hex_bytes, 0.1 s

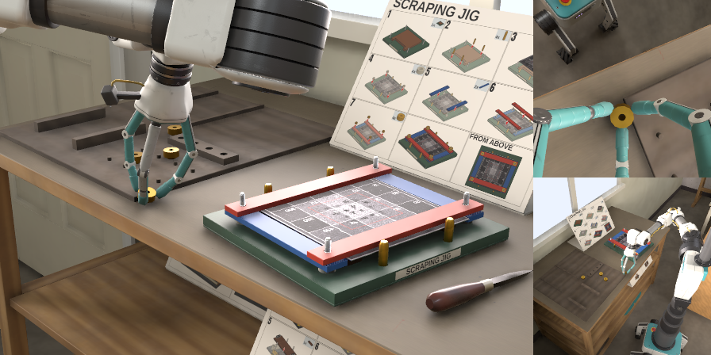R -184 489 1216, -23 95 22, 16 -18 97, 25, tips 0 -18 200, 17 10 200, -17 9 200. Base. Camera 508, 0 36 93, 100 0 0

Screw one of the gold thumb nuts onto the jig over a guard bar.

7EE84873A8167EB70FF3B8008467E97CC7DD7E585D7D17E2800800800
